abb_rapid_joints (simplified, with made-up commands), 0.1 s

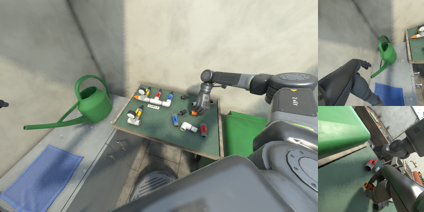R joints 84 65 -107 79 121 -93 -150, 355 -405 61, 8 16 -98, -91 42 0, 6, tips 15 30 124, 16 59 125, 7 45 63, -10 42 57, -22 41 51. L joints 59 72 -18 123 79 -103 38, 372 351 359, 0 0 -100, -100 0 0, 96, tips 15 12 123, 24 -106 124, 6 -106 125, -10 -40 66, -22 -39 60. Torso joints 372. Base. Head -20 49. Camera 65 -28 600, 61 -23 -76, -35 -94 0
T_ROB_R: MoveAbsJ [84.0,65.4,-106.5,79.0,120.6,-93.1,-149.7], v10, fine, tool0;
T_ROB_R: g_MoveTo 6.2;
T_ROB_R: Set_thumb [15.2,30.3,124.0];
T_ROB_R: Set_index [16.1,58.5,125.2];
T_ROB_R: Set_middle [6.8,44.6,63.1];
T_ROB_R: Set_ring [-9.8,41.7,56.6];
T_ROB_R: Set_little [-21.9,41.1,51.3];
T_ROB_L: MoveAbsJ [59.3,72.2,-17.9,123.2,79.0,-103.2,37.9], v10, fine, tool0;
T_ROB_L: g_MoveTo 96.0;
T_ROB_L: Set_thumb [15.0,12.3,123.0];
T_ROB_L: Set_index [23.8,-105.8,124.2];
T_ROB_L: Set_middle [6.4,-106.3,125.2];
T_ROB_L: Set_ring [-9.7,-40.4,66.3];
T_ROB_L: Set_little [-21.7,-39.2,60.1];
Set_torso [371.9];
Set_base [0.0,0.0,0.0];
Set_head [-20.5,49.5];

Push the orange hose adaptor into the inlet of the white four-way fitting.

T_ROB_R: MoveAbsJ [86.9,67.0,-106.9,84.1,125.9,-86.6,-135.1], v300, fine, tool0;
T_ROB_R: g_MoveTo 0.0;
T_ROB_R: Set_thumb [17.1,47.9,119.0];
T_ROB_R: Set_index [18.7,42.3,119.1];
T_ROB_R: Set_middle [6.8,44.7,62.7];
T_ROB_R: Set_ring [-10.8,42.7,55.6];
T_ROB_R: Set_little [-21.3,40.4,51.9];
T_ROB_L: MoveAbsJ [59.1,72.3,-17.8,123.2,79.0,-103.0,37.9], v10, fine, tool0;
T_ROB_L: Set_thumb [15.0,12.0,123.1];
T_ROB_L: Set_index [23.7,-106.6,123.9];
T_ROB_L: Set_ring [-9.7,-40.6,66.6];
T_ROB_L: Set_little [-21.4,-39.5,60.4];
